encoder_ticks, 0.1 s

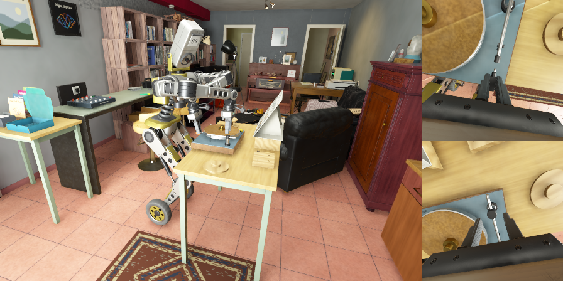R joints 99 34 -104 102 -85 80 63, 433 -118 142, 0 -1 -100, 8 -100 1, 46. L joints 99 -19 -105 104 -98 80 130, 249 -131 110, 26 2 -97, 8 -100 0, 13. Torso joints 292. Base. Camera 837 -1321 581, -36 85 -37, 92 40 2
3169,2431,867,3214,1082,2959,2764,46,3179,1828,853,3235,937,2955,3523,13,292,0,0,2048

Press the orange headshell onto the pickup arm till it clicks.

3151,2431,860,3211,1066,2939,2763,46,3179,1828,853,3236,937,2955,3523,0,292,0,0,2048
